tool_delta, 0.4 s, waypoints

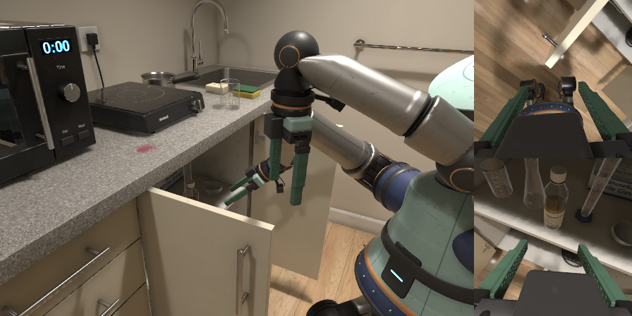R -12 597 969, -74 66 11, 15 0 99, 80. L 91 295 516, 0 100 0, -30 0 95, 80. Camera 1244, 1 42 91, 100 -2 0

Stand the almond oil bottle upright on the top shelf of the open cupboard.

R500499499500500500500 L500500500
